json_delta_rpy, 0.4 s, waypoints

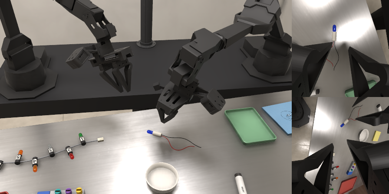R 330 -130 128, 39 31 -87, 65 57 50, 30. L 388 -12 66, -11 -18 -98, -78 63 -3, 36. Camera 927 -143 559, -78 10 -61, 12 99 1

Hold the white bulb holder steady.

{"right": {"position": {"x": -9.0, "y": 19.8, "z": -21.1}, "rotation": {"roll": 6.4, "pitch": -2.6, "yaw": -9.1}}, "left": {"position": {"x": 3.3, "y": -13.6, "z": -16.5}, "rotation": {"roll": -2.3, "pitch": 2.1, "yaw": 10.1}}}
